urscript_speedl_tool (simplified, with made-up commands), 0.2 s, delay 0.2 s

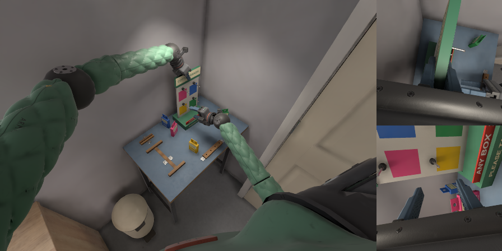R 32 746 735, -68 34 65, 37 93 -9, 62. L -7 588 870, 36 87 33, 67 0 -74, 15. Base. Head -23 49. Camera 1693, 0 76 65, 100 0 0

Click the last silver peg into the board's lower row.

right: speedl(in_tool([-0.101, -0.011, -0.067, -0.64, 0.27, -0.20]), a=5)
right: rq_move(94)
left: speedl(in_tool([-0.002, 0.003, -0.058, -0.01, -0.01, 0.01]), a=5)
left: rq_move(174)
set_base([0.000, 0.000, 0.00])
set_head([0.00, 0.00])
